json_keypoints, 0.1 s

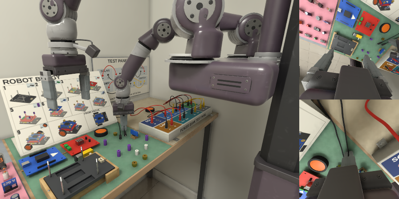R 435 137 16, 0 0 -100, -51 -86 0, 2. L 309 401 233, 1 0 -100, 30 -95 0, 94. Base. Camera -158 550 358, 68 -68 -27, -70 -71 1
{"right": {"points": [435.5, 136.3, 135.9, 440.8, 146.5, 16.0, 429.5, 127.2, 15.9]}, "left": {"points": [308.7, 400.9, 353.0, 326.5, 346.8, 233.0, 292.2, 455.5, 233.0]}, "base": [0.0, 0.0, 0.000]}

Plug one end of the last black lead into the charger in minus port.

{"right": {"points": [445.6, 131.6, 134.0, 450.8, 140.2, 14.0, 440.5, 123.1, 14.0]}, "left": {"points": [308.6, 400.9, 353.0, 326.4, 346.8, 233.0, 292.2, 455.5, 233.0]}}
